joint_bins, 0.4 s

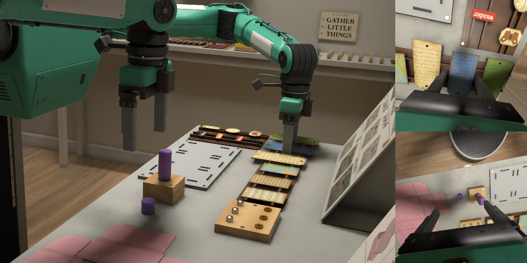R joints 118 57 -112 123 -76 84 -117, 469 -257 138, 0 0 -100, 0 100 0, 110. L joints 90 34 -98 87 90 -82 53, 656 174 20, 0 0 -100, 1 100 0, 70. Torso joints 523. Base. Camera 814 -1004 393, -31 91 -29, 94 33 5

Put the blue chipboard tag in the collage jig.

128 128 128 128 128 128 128 255 129 129 129 129 129 127 128 118 128 128 128 128
